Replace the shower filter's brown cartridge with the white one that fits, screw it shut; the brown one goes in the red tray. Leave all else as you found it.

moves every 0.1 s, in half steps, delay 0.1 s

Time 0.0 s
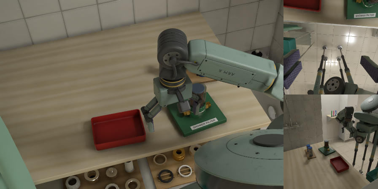C546 R508696416500600500595500532120e588675407

hold
R500494500
R500480500e500482500
R500464500e500464500
R500454500e500454500
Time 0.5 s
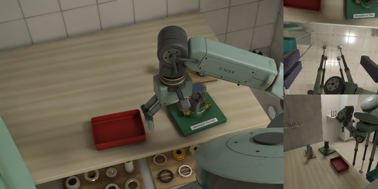C546 R508692416500600500595500532120e588672407

R500456500e500456500
R500464500e502460500
R500482500e502476500
hold
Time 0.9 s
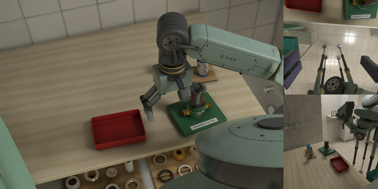C546 R508685416500600500595500532120e588664407

hold
hold
hold
R507506516500526500464e506508501
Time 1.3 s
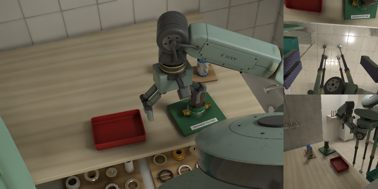C546 R508685416500600500595500532120e588664407

R516516535500554500500e514512499
R525524553500574500500e518520501
R527526560500584500500e520522500
R529528562500590500500e518522499
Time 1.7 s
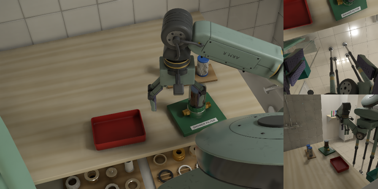C546 R512689426500600500599500484101e592667408

R531528565500596500500e518518499
R531530565502600500500e518510493
R531530565502606500500e513514498
R529528564500606500500e510504492
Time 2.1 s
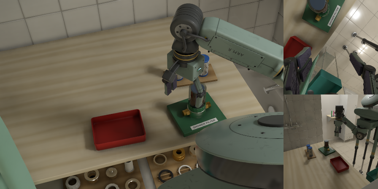C546 R519696439500600500563500423084e595671407

R529528564500608500500e506508499
R529528562502602498500e505502497
R529530564502598498500e502514509
R529528564502594500500e501510508
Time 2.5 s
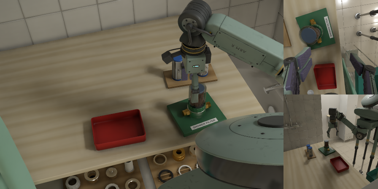C546 R525702453500600500493500400084e596672407

R529528562500590500500
R525524553500578500500
R521518542502564500500e498498502
R511512527502540500500e499506504
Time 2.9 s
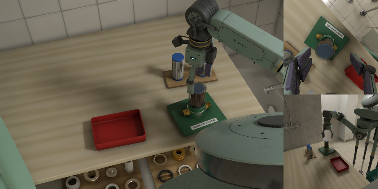C546 R530707464500600499439499421084e595672408

Re499506504
hold
hold
hold
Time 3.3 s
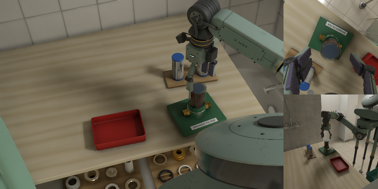C546 R531708466500600500434500425084e595673408

hold
R500532500
R500568502500500498500
R497588504
R498582502500500500485
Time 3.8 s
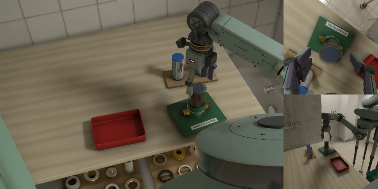C546 R531717466501600500434500425084e598677409

R500562500
R500540500502500500460
R500518502502500500460
R500506500500500500460
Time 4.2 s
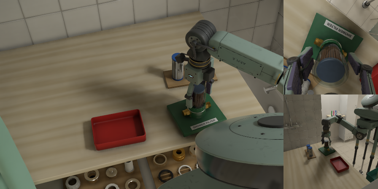C546 R530729466501600500435501424069e600681410

R500500500500500500460
R500500500500500500460
R500500500500500500490
R500500500500500500490
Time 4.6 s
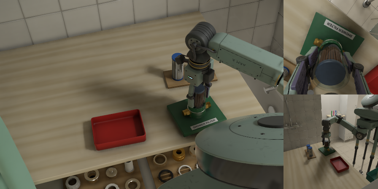C546 R530729466500600500434500425055e600681410

R500500500500500500490
R500500500500496500500
R500500500500480500500
R500500500500458500500
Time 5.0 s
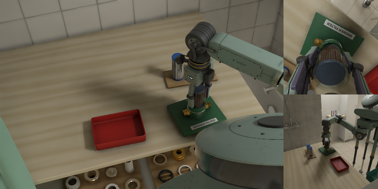C546 R530729466500600500436501423055e600682410

R500500500500428500500
R500500500500404500500
R500500500500392500500
R500500500500392500500e501518508
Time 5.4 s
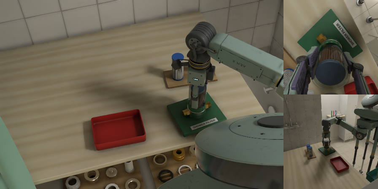C546 R530729466500600500486500401055e600688413

R500500500500390500500e500502502
R500500500500390500500e500502502
R500500500500394500500e500496498
R500500500500390500500
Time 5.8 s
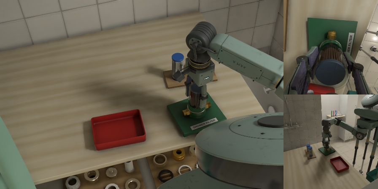C546 R530729466500600500560500420055e600689413

R500500500500390500500e500496498
R500500498500392500500e500500500
R500500498500390500500e501494496
R500500498500392500500e500498498
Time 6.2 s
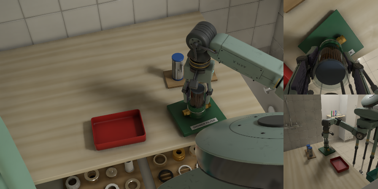C546 R530729466500600500599500487055e600689413

R500500498500392500500
R500500498500396500500
R500500498500434500500
hold
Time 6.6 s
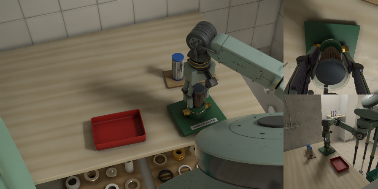C546 R530729466499600500582500557055e600693415

hold
hold
R500500500500500500500
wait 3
R500500498500506500511
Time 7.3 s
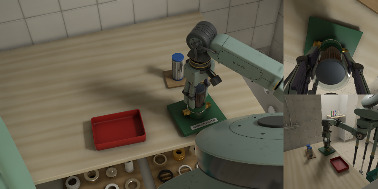C546 R530729466499600500579500561055e600693415

R502500498500518500500
R502500498498554500500
R500500500498590500500
R500500500500608500500
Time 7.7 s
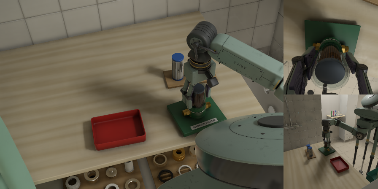C546 R530729466500600500596501528066e600690414

R500498500500612500500
R500500500500614500500e496454479
R500500500500612500500
R500500500500616500500e498480491
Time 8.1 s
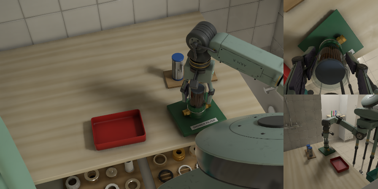C546 R530729466500600500586500449066e600681409

R500500500500612500500e501494496
R500500500500614500500e502506502
R500500500500612500500
R500500500500614500500e502506502
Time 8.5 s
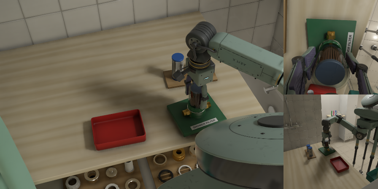C546 R530729466500600500521500402066e599680409

R500500500500612500500
R500500500500614502500e502506502
R500498500500616500500e500496498
R500500500500614500500e502506502
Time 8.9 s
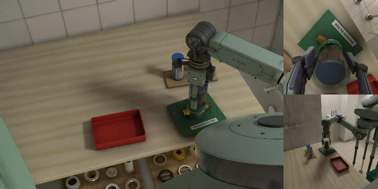C546 R530729466500600500443500418066e600680409

R500500500500612500500e498496498
R500500500500614500500e500504502
R500500500500616500500e498494498
R500500500500616500500e500502502
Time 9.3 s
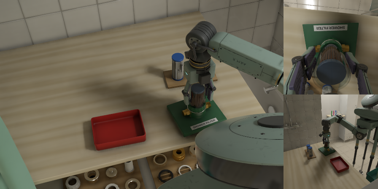C546 R530729466500600500401500486066e599680409

R500500500500614500500e500504502
R500500500500614500500e501510504
R500500500500614500500e500500500
R500500500500614500500e500502502
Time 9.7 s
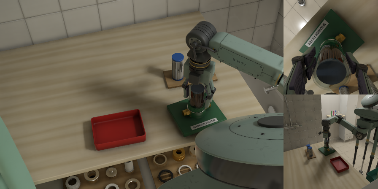C546 R530729466500600500423500563066e600681409

R500500500500612500500e500498500
R500500500500614500500e500502502
R500500500500608500460
R500502500500572500460
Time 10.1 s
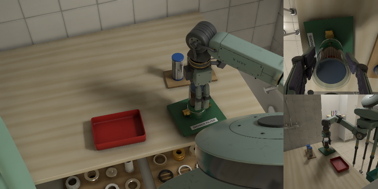C546 R530729466500600500492500600066e599680409

R500500500500526500460
R500500500500462500460e504520509
R500500500498412500460
R498500498498390500490
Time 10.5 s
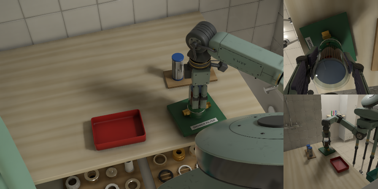C546 R530729466500600500476500597055e600682410

R500500498500382500490
R500500498500382500490
R500498498500384500500e501518508
R501498496500384500500
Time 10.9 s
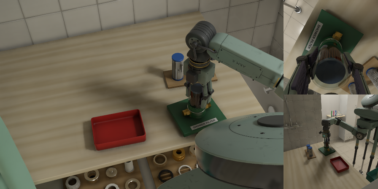C546 R530729466500600500411500546054e600688413

R501498496500384500500e500502500
R501498496498384500500e500496498
R503498496498386500500e501492496
R503498496500384500500e500496498
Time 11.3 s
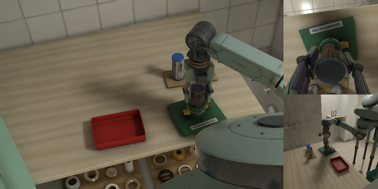C546 R530728466500600500406500466054e600689413

R503498496500384500500e500504502
R502498498500382500500e500498498
R502498498500384498500
R504498499500384498500e500496498
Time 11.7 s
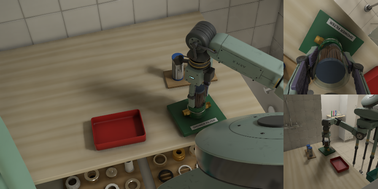C546 R530728466500600500462500407054e600689413

R504498499500384498500e500500500
R504498499500384498500e501488494
R504498501500384498500e500500500
R504498501500384500500e500498498
